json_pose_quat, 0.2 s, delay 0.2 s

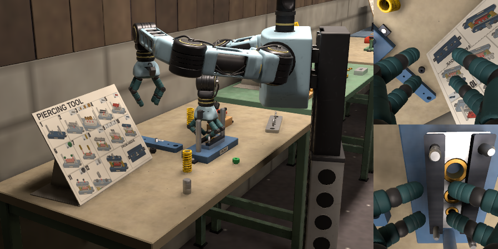R 327 -58 46, 0 0 -100, -94 35 0, 21, tips 19 -19 109, 19 19 109, -19 19 109, -19 -19 109. L 483 158 245, -1 0 -100, 86 51 -1, 34, tips 19 25 131, 19 -25 131, -19 -25 131, -19 25 131. Base. Camera 12 1694 665, 21 -93 -30, -98 -21 -1
{"right": {"position": [0.327, -0.058, 0.046], "rotation": [0.003, -0.572, 0.820, 0.000], "gripper": 0.021, "thumb": [0.019, -0.019, 0.109], "index": [0.019, 0.019, 0.109], "middle": [-0.019, 0.019, 0.109], "ring": [-0.019, -0.019, 0.109]}, "left": {"position": [0.483, 0.158, 0.245], "rotation": [0.003, -0.495, -0.869, 0.001], "gripper": 0.034, "thumb": [0.019, 0.025, 0.131], "index": [0.019, -0.025, 0.131], "middle": [-0.019, -0.025, 0.131], "ring": [-0.019, 0.025, 0.131]}, "base": [0.000, 0.000, 0.000]}

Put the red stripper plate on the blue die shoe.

{"right": {"position": [0.332, -0.109, 0.128], "rotation": [-0.002, -0.618, 0.786, -0.002]}, "left": {"position": [0.483, 0.159, 0.245], "thumb": [0.019, 0.025, 0.132]}}
